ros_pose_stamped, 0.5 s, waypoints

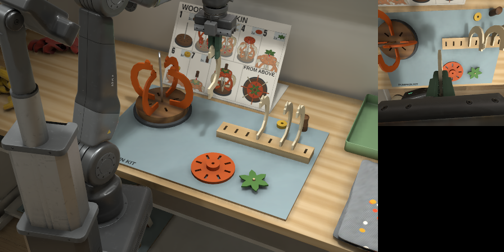R 437 -265 309, -4 0 -100, -22 -98 1, 5. Camera -962 -487 1137, 77 17 -61, 20 -98 -2
pose: {position: {x: 0.4369, y: -0.2654, z: 0.3092}, orientation: {x: 0.994, y: -0.111, z: -0.020, w: 0.002}}
gripper: {position: 0.0054}

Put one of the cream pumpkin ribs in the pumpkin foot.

pose: {position: {x: 0.4686, y: -0.1452, z: 0.3879}, orientation: {x: 0.999, y: -0.034, z: -0.018, w: -0.003}}
gripper: {position: 0.0004}
